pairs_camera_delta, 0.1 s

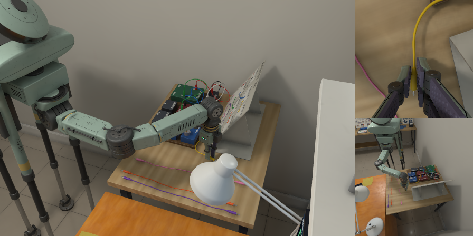R 135 156 1454, 2 79 61, 64 -48 60, 9. Base. Camera 1059, 0 -79 -61

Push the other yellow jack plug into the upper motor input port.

position x=-6 y=-30 z=-4 rotation rx=-0.6 ry=+12.0 rz=+4.9 grip=-9 | base forward=+0 left=+0 turn_left=+0.0
